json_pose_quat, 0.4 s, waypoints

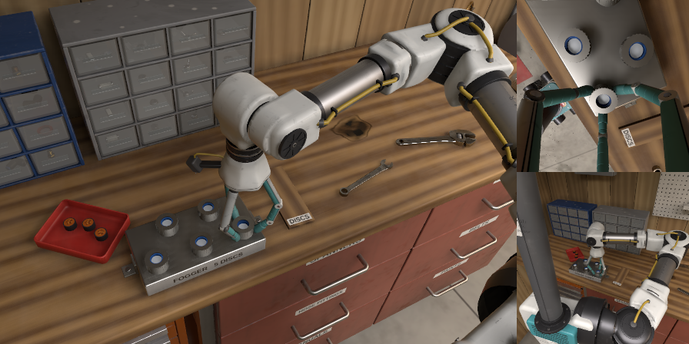R 478 31 52, 0 0 -100, 43 -90 0, 35, tips 0 -23 199, 21 12 198, -21 12 199. Camera 64 313 725, 56 -42 -72, -57 -82 4
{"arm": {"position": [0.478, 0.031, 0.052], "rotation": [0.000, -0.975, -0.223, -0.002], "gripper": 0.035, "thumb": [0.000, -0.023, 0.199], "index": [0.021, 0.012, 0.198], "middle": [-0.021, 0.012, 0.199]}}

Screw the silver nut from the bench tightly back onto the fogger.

{"arm": {"position": [0.479, 0.030, 0.052], "rotation": [0.002, -0.920, -0.392, -0.001], "gripper": 0.039, "thumb": [0.000, -0.024, 0.199], "index": [0.022, 0.013, 0.198], "middle": [-0.023, 0.013, 0.199]}}
